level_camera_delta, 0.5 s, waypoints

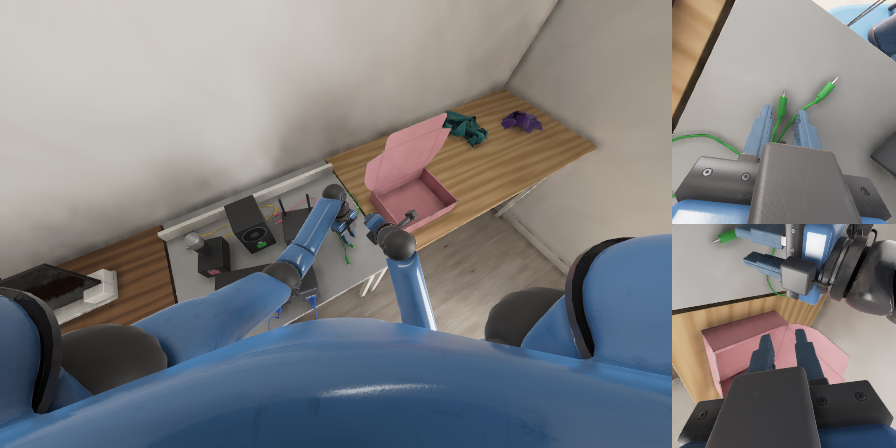R 122 647 376, -12 70 70, -71 -56 43, 28. L 53 796 388, 26 94 -22, -65 0 -76, 29. Base. Camera 860, 0 87 49, 100 0 0

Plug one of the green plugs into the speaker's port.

L501518499 B500500500
